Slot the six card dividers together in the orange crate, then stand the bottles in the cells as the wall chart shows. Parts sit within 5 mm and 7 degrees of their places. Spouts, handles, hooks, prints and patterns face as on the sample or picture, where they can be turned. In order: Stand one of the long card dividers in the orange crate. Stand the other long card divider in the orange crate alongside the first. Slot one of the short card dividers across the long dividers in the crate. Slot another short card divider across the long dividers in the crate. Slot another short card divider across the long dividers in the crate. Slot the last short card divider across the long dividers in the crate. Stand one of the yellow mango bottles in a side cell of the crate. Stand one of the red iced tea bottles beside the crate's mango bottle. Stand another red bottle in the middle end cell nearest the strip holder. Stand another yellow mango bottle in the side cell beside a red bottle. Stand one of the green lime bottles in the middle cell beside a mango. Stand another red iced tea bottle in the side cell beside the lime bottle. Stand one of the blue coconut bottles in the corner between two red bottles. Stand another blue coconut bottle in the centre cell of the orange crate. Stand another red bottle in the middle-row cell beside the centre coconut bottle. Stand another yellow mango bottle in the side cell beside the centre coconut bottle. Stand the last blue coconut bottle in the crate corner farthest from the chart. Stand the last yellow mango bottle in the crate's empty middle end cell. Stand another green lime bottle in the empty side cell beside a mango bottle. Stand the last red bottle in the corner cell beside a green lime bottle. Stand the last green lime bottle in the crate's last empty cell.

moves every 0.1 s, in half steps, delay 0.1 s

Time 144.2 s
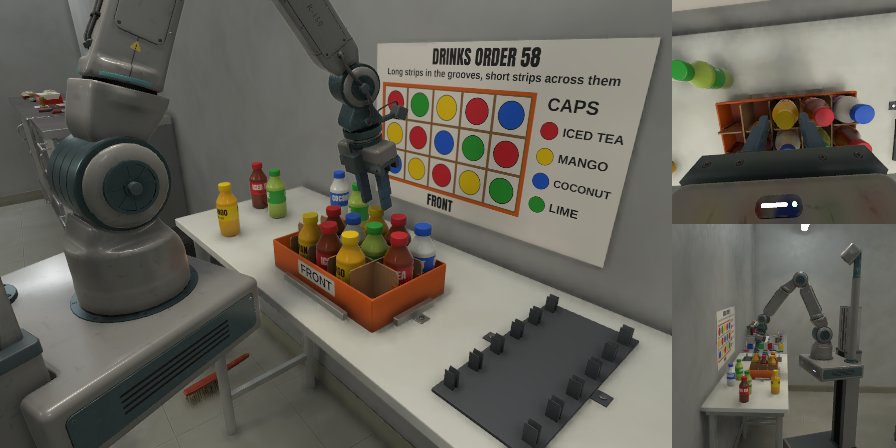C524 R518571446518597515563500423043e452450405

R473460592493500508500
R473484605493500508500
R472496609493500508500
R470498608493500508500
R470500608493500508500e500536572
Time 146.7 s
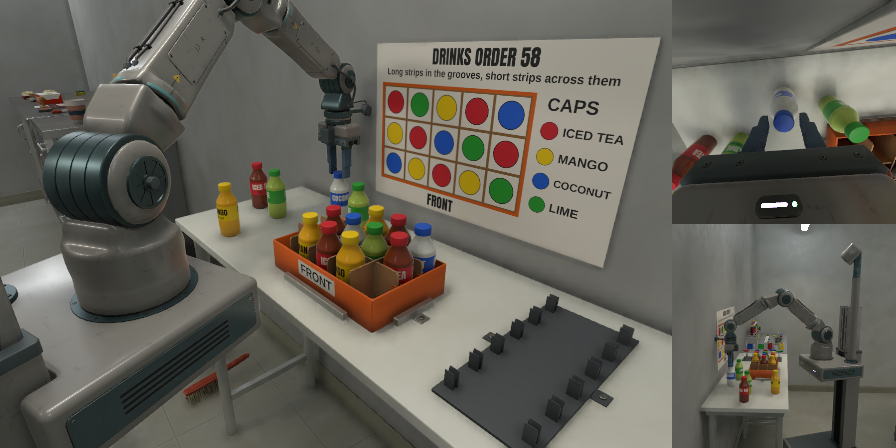C524 R499581512500600500563500422043e455480448

hold
R500500500
R500500500500500500481
hold
hold
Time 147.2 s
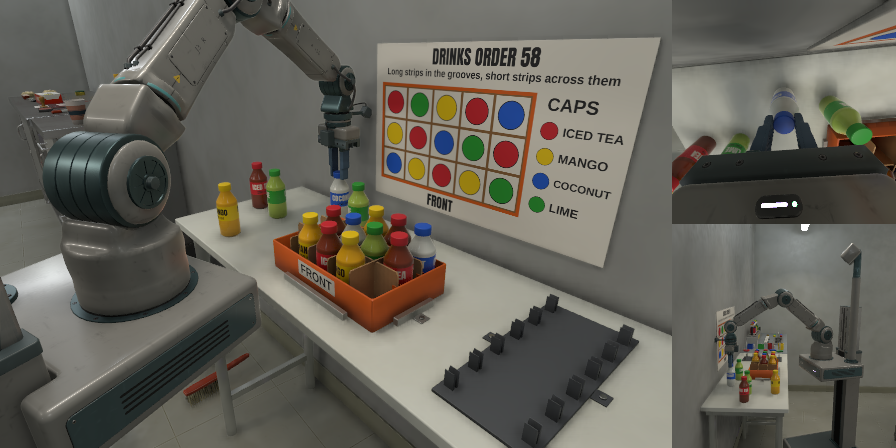C524 R499581512500600500563500422028e455480448

hold
R501486498
R499462497
R495434483
R485416459
R476418430
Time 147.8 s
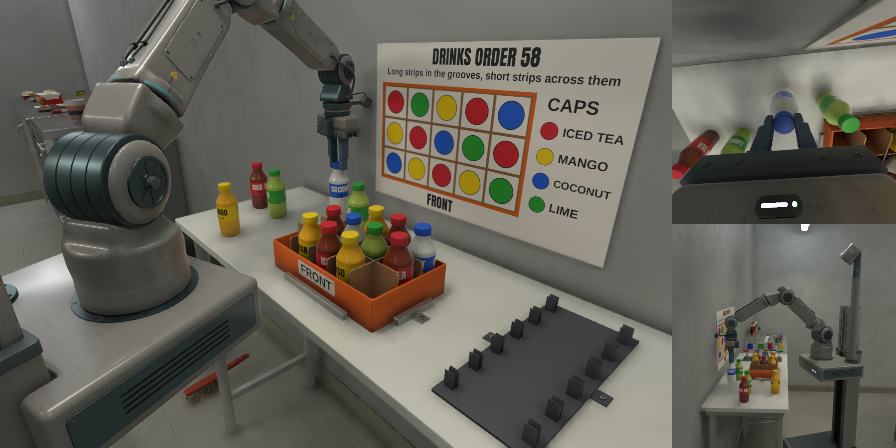C524 R498571509500600500563500422028e452474443

R467432408
R463452395
R461464390
R460470386
R460474386
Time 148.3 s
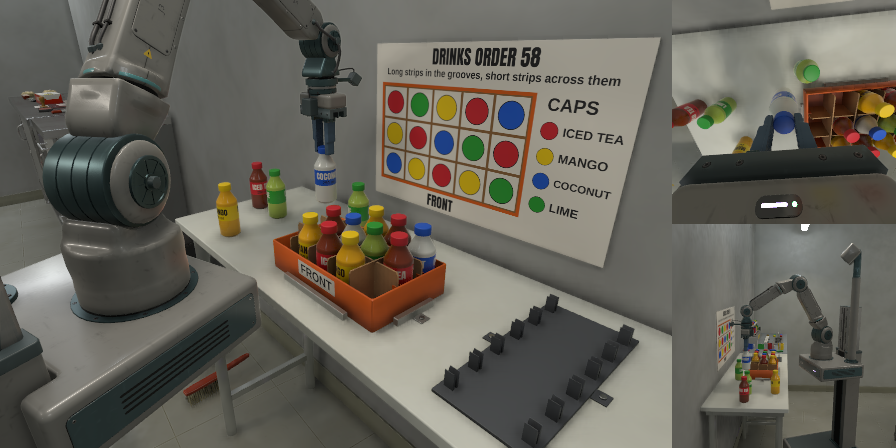C524 R489558484500600500563500422028e444455421

R460474386
R459474388
R459476388
R459482388
R468496406
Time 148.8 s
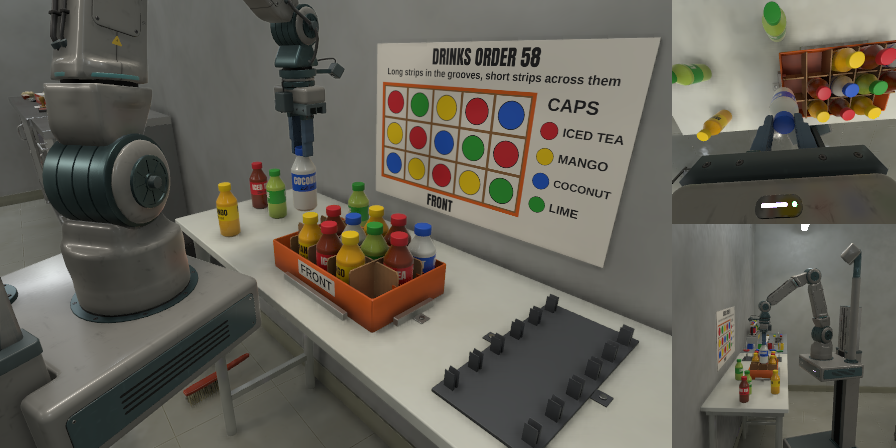C524 R479552456500600500563500422028e436445395

R478518437
R489528471
R497520490
hold
hold
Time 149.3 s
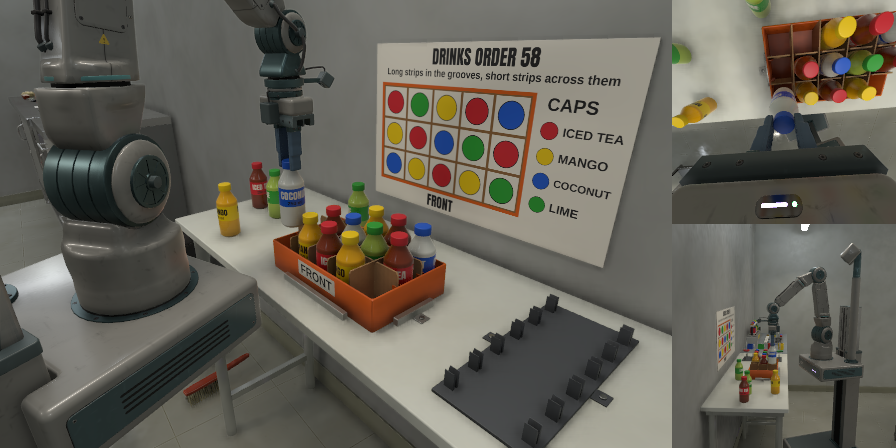C524 R476556447500600500563500422028e435444389

hold
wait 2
R499516502
R501536503
R499556502
R499562502
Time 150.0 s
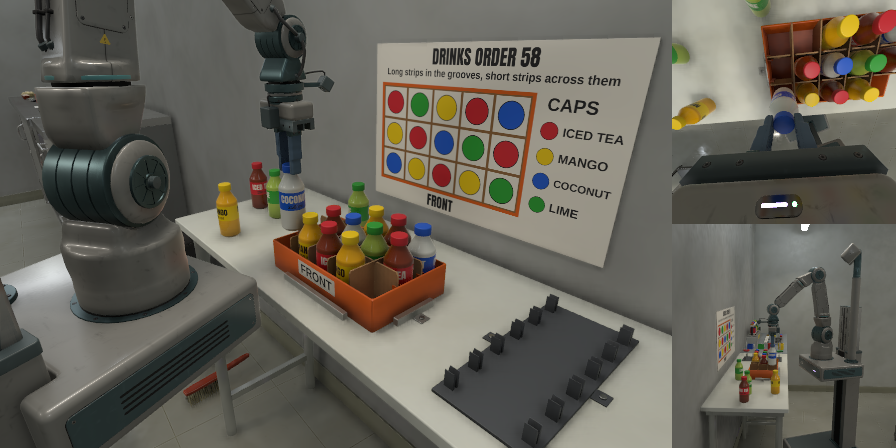C524 R477561447500600500563500423028e436445394

R500566500
R500564500
R500556500
R500546500
R500534500
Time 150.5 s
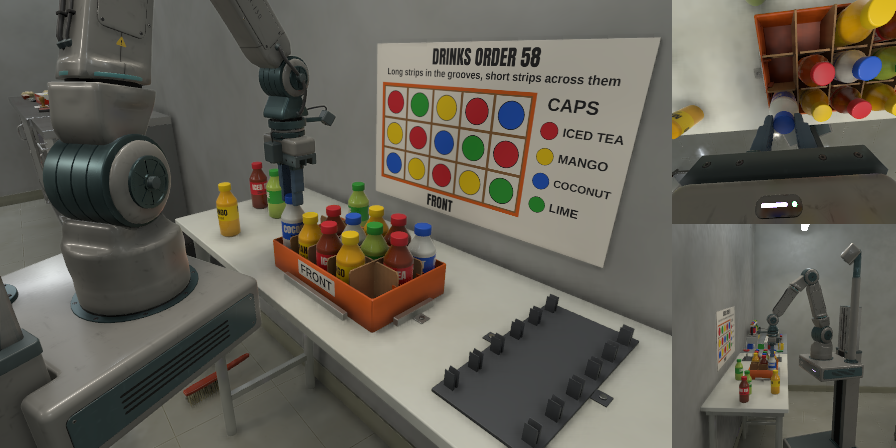C524 R476576447500600500563500422028e441449406

R501526498500500500515
R500512500
hold
hold
R500500500
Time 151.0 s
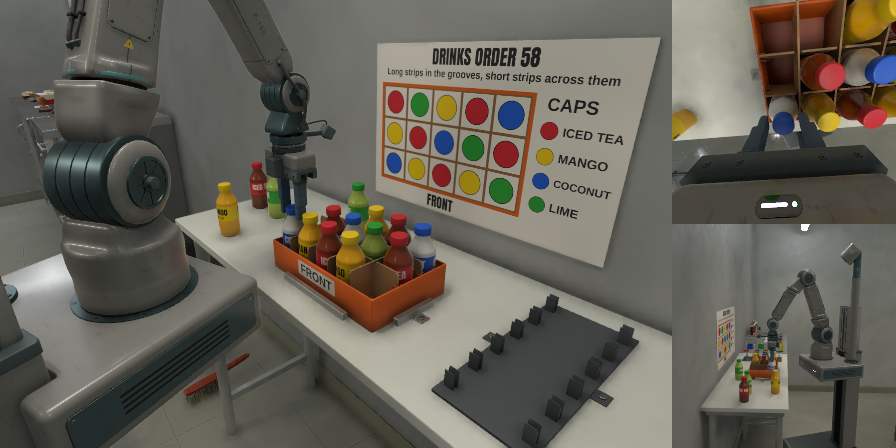C524 R476581447500600500563500422043e442450409

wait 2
R500478500
R497454503
R481434517
R462434535
R441454558
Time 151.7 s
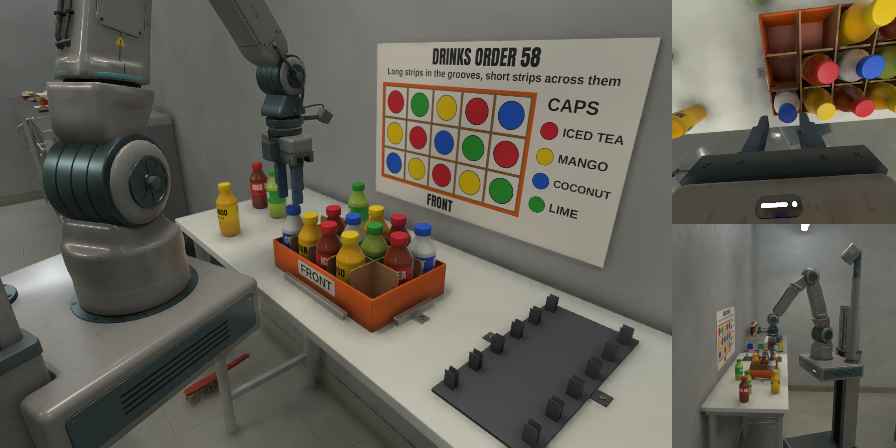C524 R473570451500600500563500422043e437447401

R428478572
R421494578
R419500579
R419500579e473512546
R419500579
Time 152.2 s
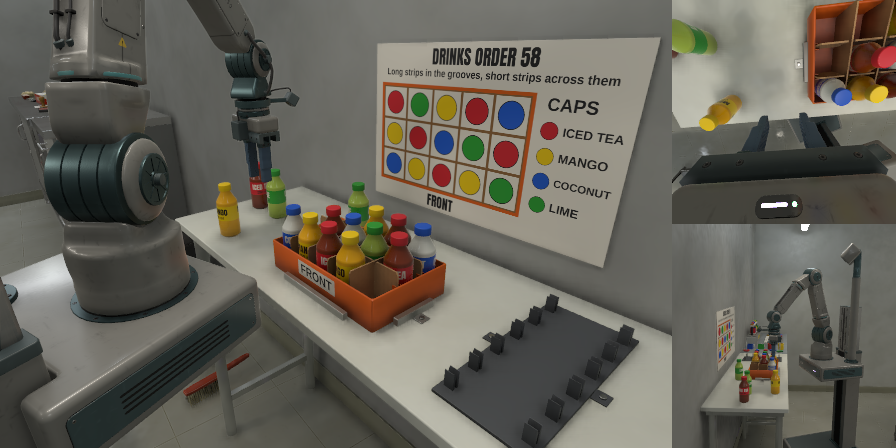C524 R454567469500600500563499422043e432448408

R419500579
R419502577
R424508575
R430518571
R451530548
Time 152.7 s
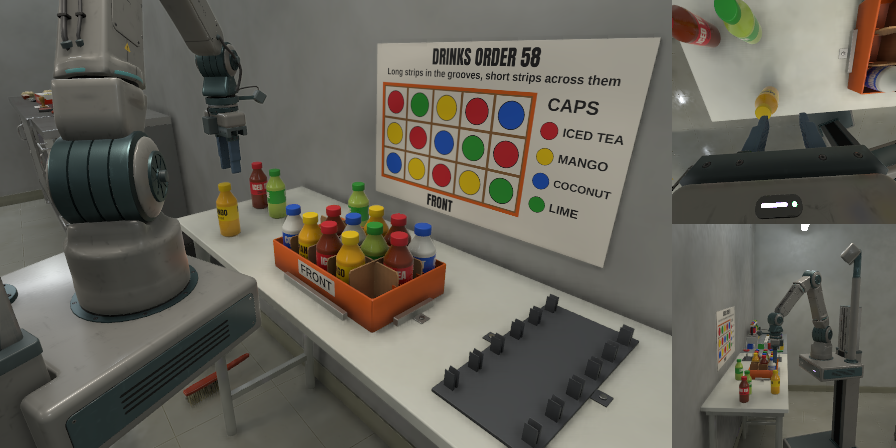C524 R434568488500600500563499422043e425453421

R472534526
R491524507
R499510502
hold
hold
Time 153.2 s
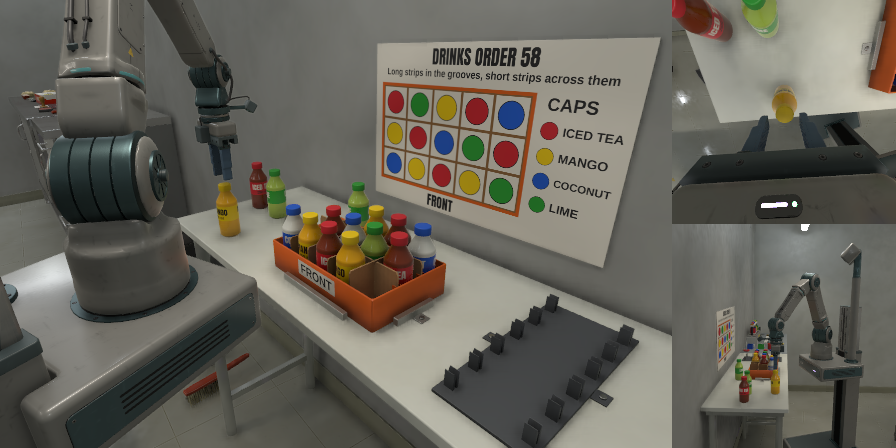C524 R430573492500600500563500422043e424456425

hold
R500512500
R502526501500498500500
R503534499
R502532501
R501524498
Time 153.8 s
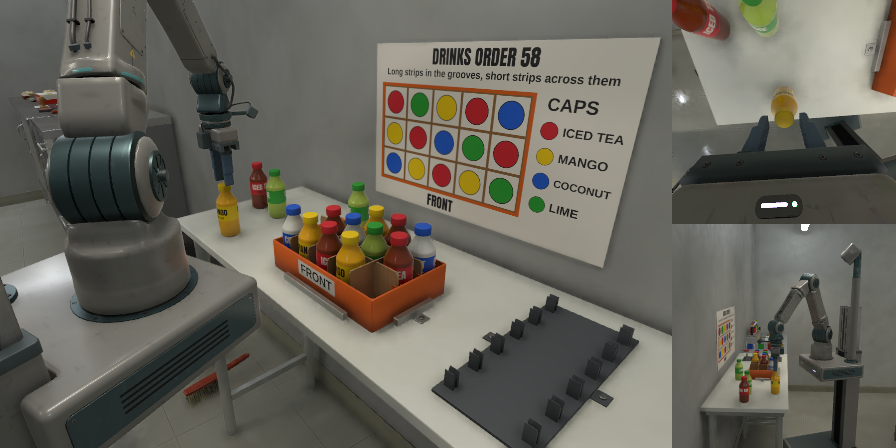C524 R431578491500600500564500423043e424458429

R500518500
hold
hold
R500500500
R500500500500500500481
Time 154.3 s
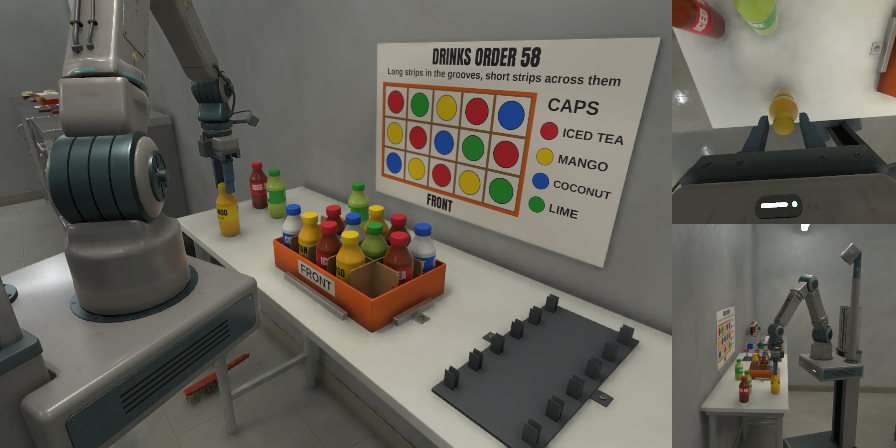C524 R431581491500600500564500423043e424459430

hold
hold
hold
R500488500
R500466500
R503436499
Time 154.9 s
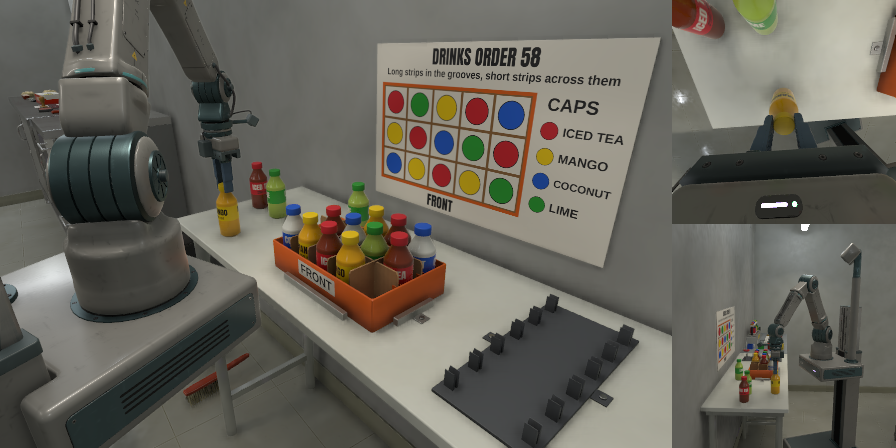C524 R431580491500600500564500423028e424458429

R508410496
R517398489
R526394482
R539398474
R552406468
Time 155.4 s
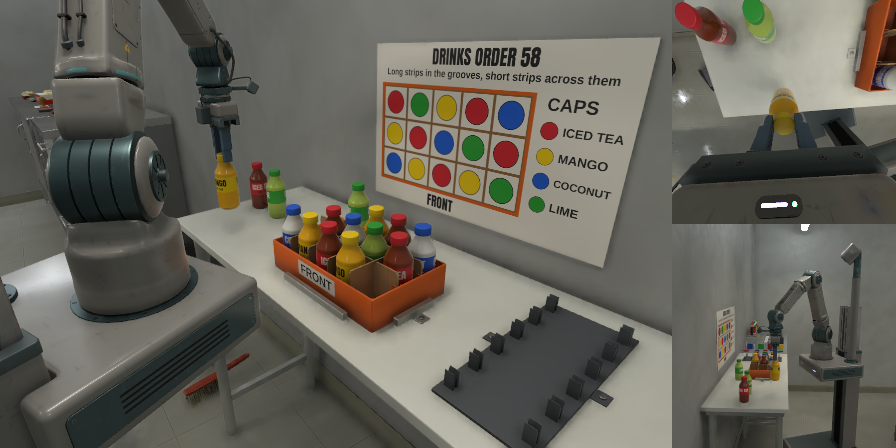C524 R434557489500600500564500423028e426450413

R565422460
R576436453
R585452447
R590466443
R593478442
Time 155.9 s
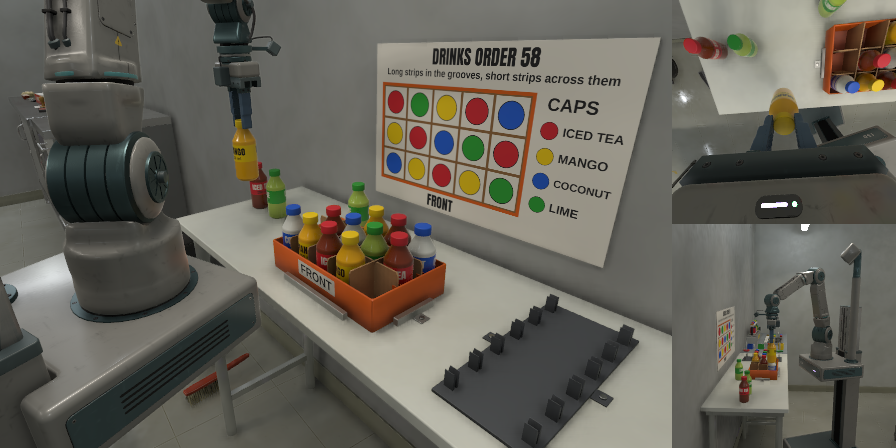C524 R450541480500600500564500423028e430446401

R594484440
R596486441
R596488441
R592498444
R587516446500500500500
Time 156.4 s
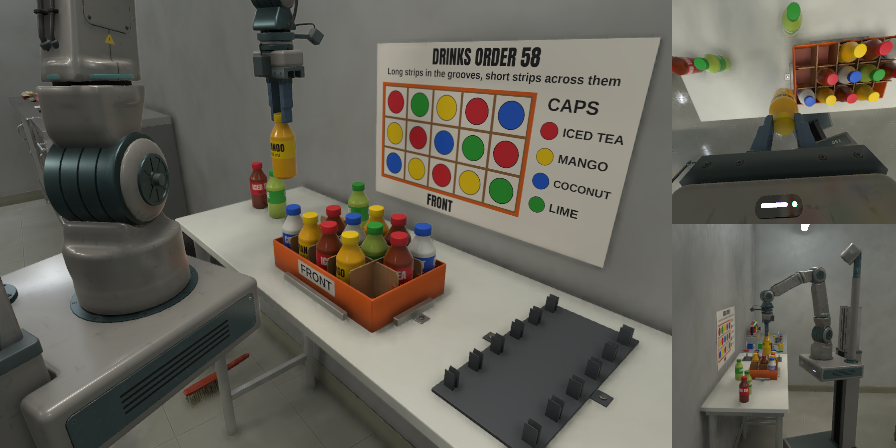C524 R476537464500600500564500423028e434445393

R568546458
R538576476
R513586492
R503574499
R500546500
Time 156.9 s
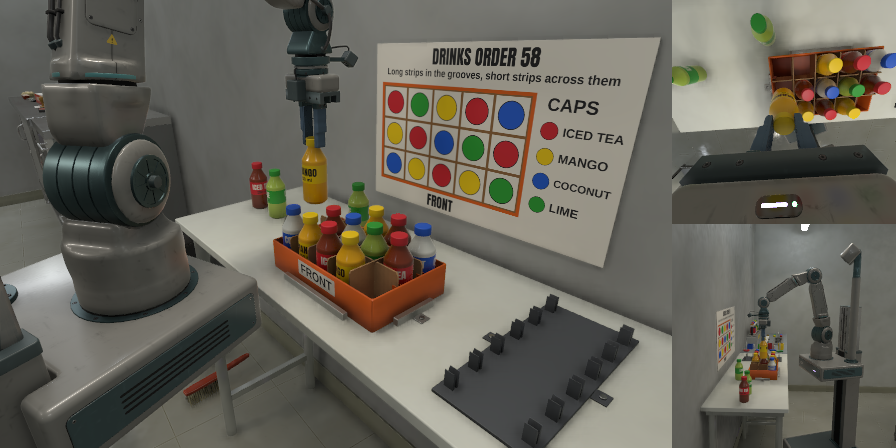C524 R488550456500600500564500423028e438446399

R498520499
hold
hold
hold
R502516501
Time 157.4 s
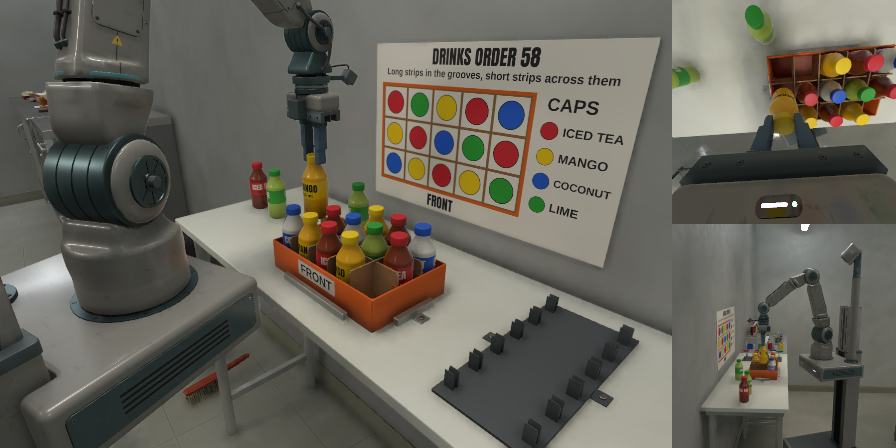C524 R488556456500600500564500423028e439447402

R502536501
R502556501
R500562500e510516544
R500564500
R500564500
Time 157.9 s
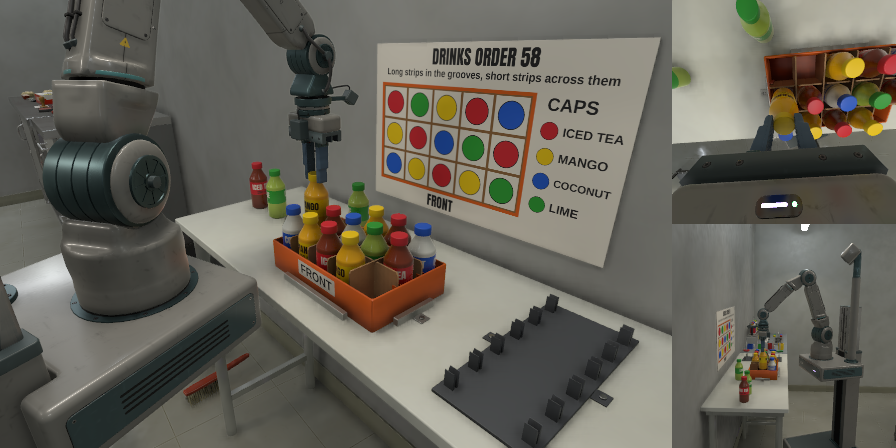C524 R488569456500600500564500423028e441450411

R500556500
R498548499
R500534500
R500524500500500500515
R500512500
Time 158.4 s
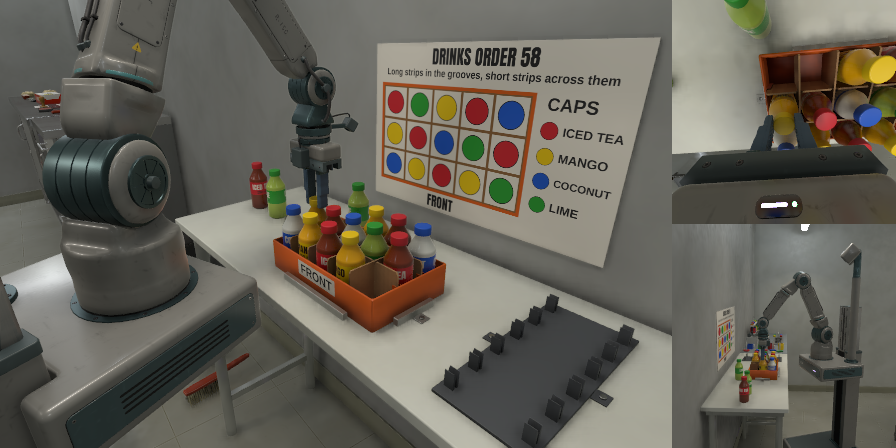C524 R488580457500600500564500423034e445454418

hold
hold
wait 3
R500476500
R498450506
R485432529
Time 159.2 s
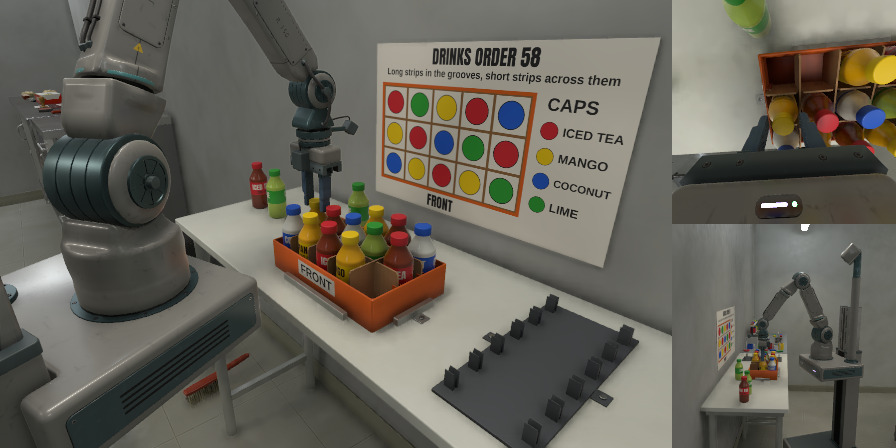C524 R488578457500600500564500423043e444453416

R471434558
R458456587
R451480601
R448498609
R446500610
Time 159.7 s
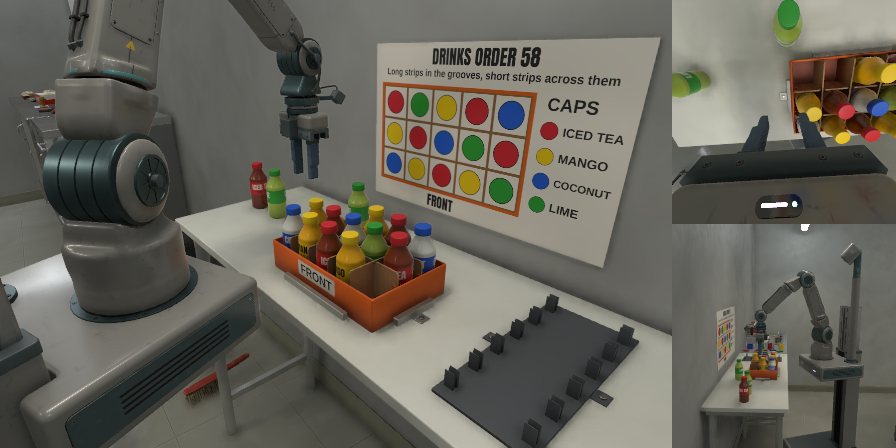C524 R479567474500600500564500423043e438454420

R446500608
R446500608
R448500609
R448502609502502501500
R449506607
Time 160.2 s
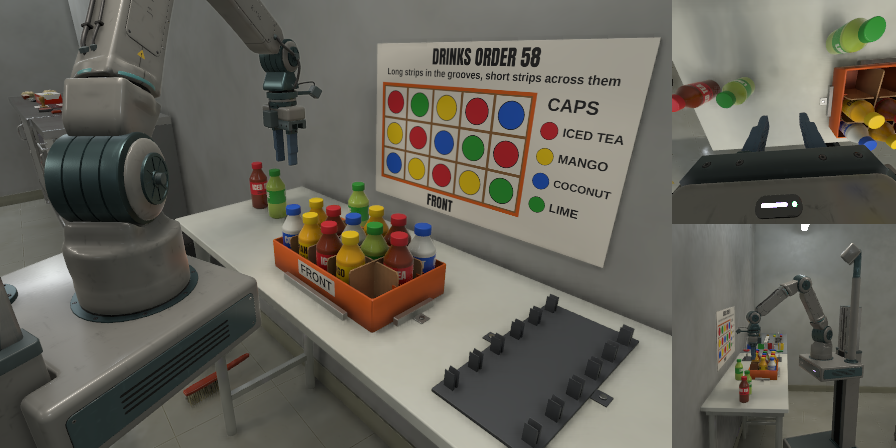C524 R466567502500600499564500423043e434463435

R452514598
R466528571e481546553
R481538540e487536538
R495528515e495520520
R499512504e500506506
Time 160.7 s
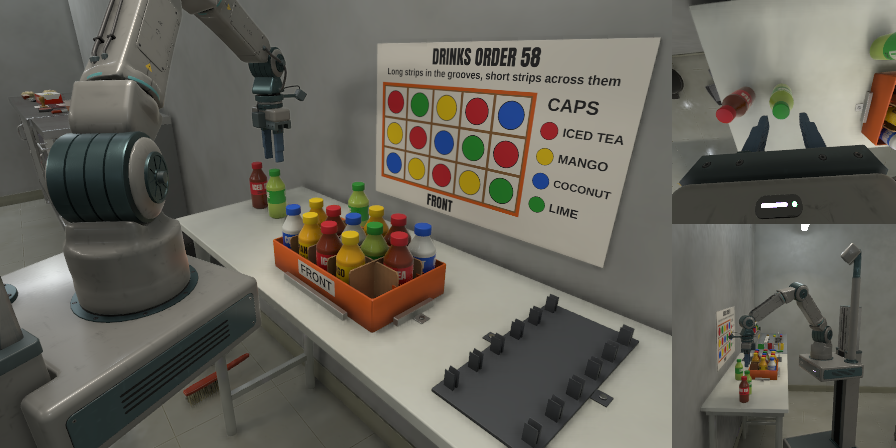C524 R457573520499600500563500422043e430473446

hold
hold
hold
R500512500
R500526500499498497500
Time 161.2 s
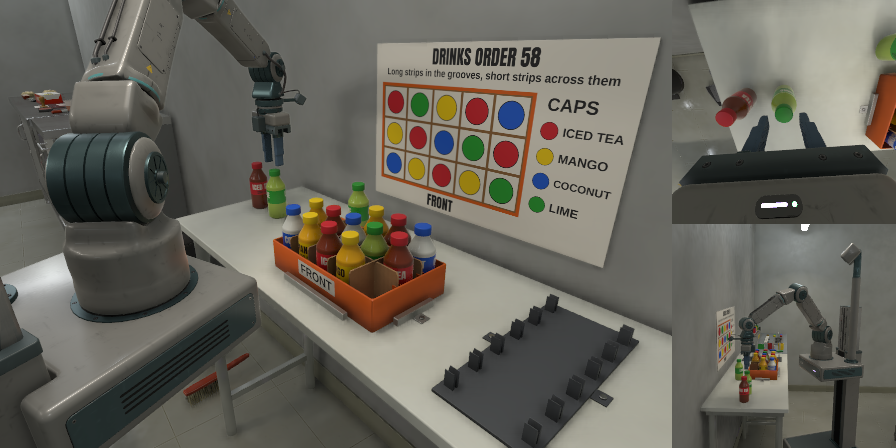C524 R457573520499600500563501422043e430473447

R500534500
R500532500
R500524500
R500518500
R500510500
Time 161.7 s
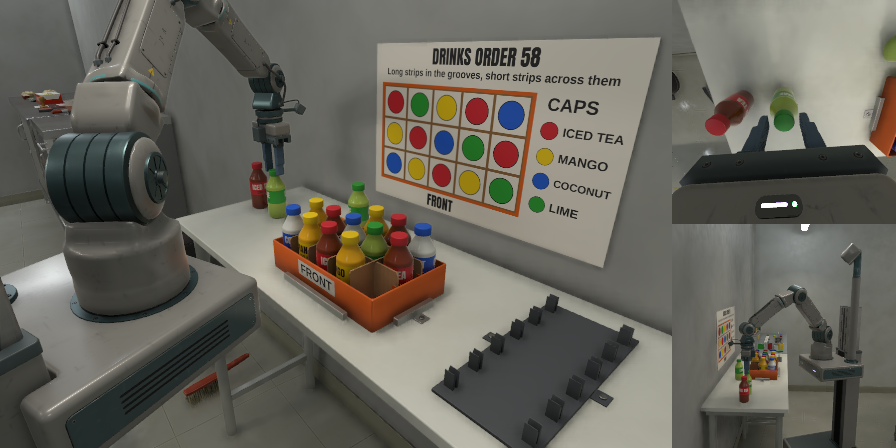C524 R456581520500600500564499423043e430476449

hold
hold
R500498500500500500481
hold
hold
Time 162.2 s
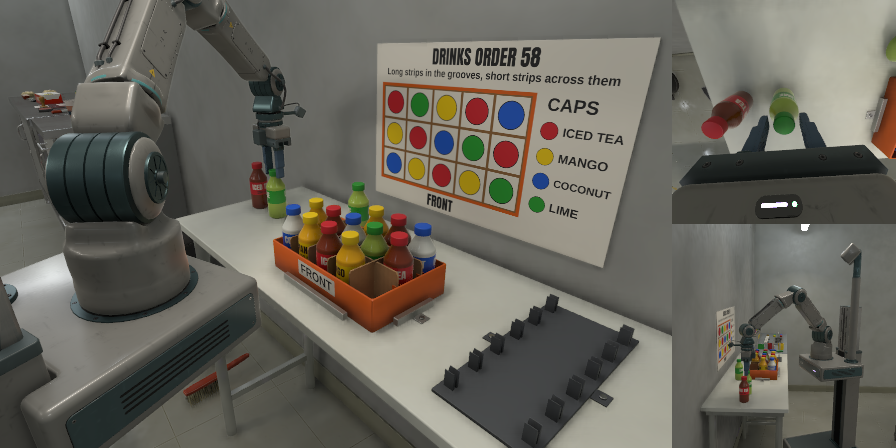C524 R456581520500600500564499423029e430476450

hold
R500496500
R501478498
R504454495
R516430480
R529420461
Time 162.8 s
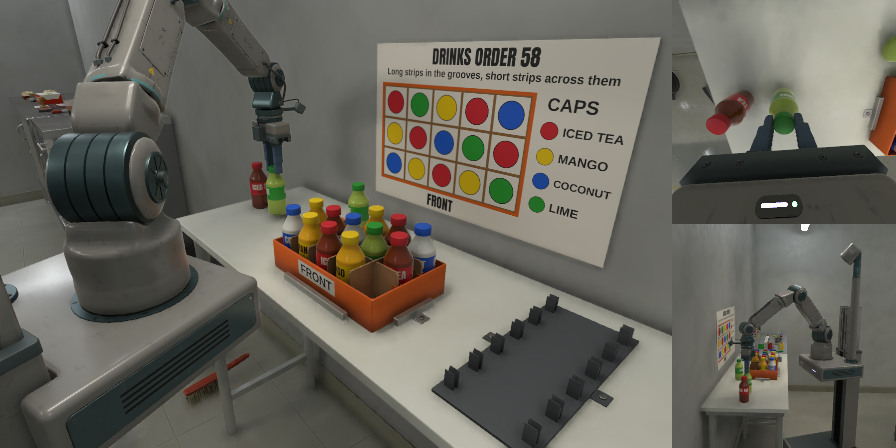C524 R457576519501600500564499423028e430472446

R546426442
R558442427
R566462417
R567472414
R567478414
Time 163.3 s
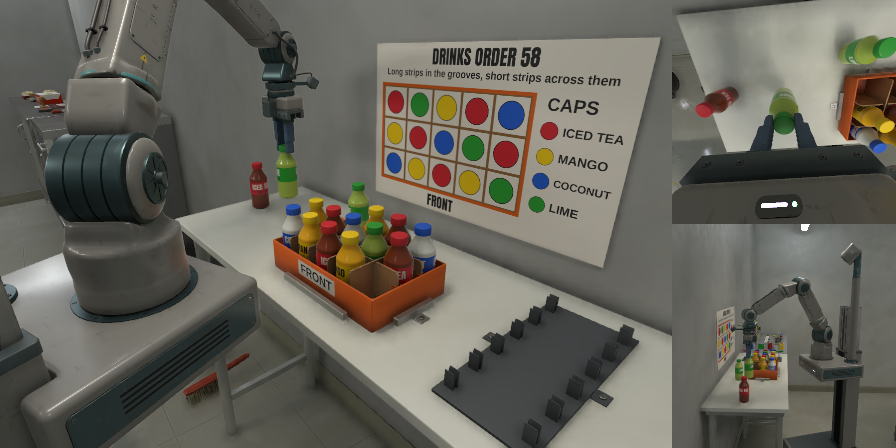C524 R470561503500600500564500423028e435460432

R567478414
R567478414
R567478414
R567480414
R569480414
